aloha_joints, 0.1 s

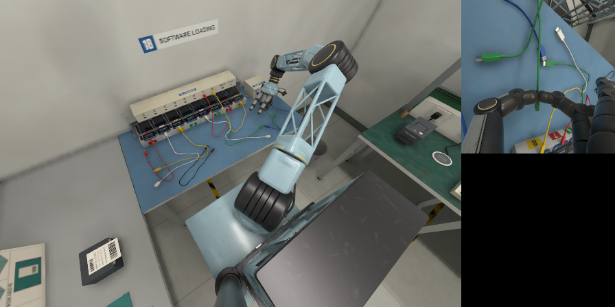R joints 70 65 41 73 -24 84 -133, 543 -480 864, -24 48 -84, -16 84 52, 0, tips 0 -12 158, 30 112 167, 0 8 161, -30 113 166. Torso joints 494. Base. Camera -3 163 1631, 44 -31 -85, -57 -82 0
[1.222, 1.135, 0.714, 1.269, -0.415, 1.472, -2.314, 0.00, 0.000, -0.012, 0.158, 0.030, 0.112, 0.167, 0.000, 0.008, 0.161, -0.030, 0.113, 0.166, 0.494, 0.000, 0.000, 0.000]

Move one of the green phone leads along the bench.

[1.174, 1.271, 0.687, 1.060, -0.312, 1.699, -2.260, 0.00, 0.000, -0.010, 0.156, 0.030, 0.114, 0.166, 0.000, 0.002, 0.157, -0.030, 0.114, 0.166, 0.494, 0.000, 0.000, 0.000]
